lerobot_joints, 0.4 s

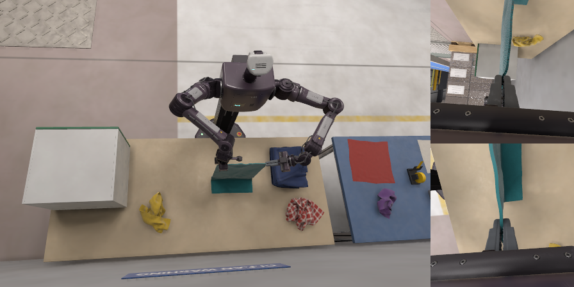R joints 134 32 -126 105 -65 34 70, 483 -140 1214, 1 9 -100, 100 0 1, 3. L joints 98 69 -101 107 -37 45 -121, 484 130 1221, 0 -87 -49, 100 0 0, 2. Torso joints 880. Base. Camera 862 -354 2686, -33 11 -94, 5 99 10
{"right_j1.pos": 133.8, "right_j2.pos": 32.3, "right_j3.pos": -126.1, "right_j4.pos": 104.9, "right_j5.pos": -65.1, "right_j6.pos": 33.7, "right_j7.pos": 69.6, "right_grip.pos": 3, "left_j1.pos": 98.1, "left_j2.pos": 69.3, "left_j3.pos": -101.0, "left_j4.pos": 106.7, "left_j5.pos": -37.2, "left_j6.pos": 45.2, "left_j7.pos": -121.2, "left_grip.pos": 2, "t1.pos": 880.4, "forward.pos": 0.0, "left.pos": 0.0, "turn_left.pos": 0.0}

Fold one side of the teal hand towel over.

{"right_j1.pos": 130.4, "right_j2.pos": 38.3, "right_j3.pos": -125.4, "right_j4.pos": 118.4, "right_j5.pos": -62.5, "right_j6.pos": 24.2, "right_j7.pos": 77.1, "right_grip.pos": 0, "left_j1.pos": 93.0, "left_j2.pos": 76.3, "left_j3.pos": -103.7, "left_j4.pos": 116.1, "left_j5.pos": -34.9, "left_j6.pos": 39.5, "left_j7.pos": -125.9, "left_grip.pos": 0, "t1.pos": 880.5, "forward.pos": -0.1, "left.pos": 0.1, "turn_left.pos": 0.0}
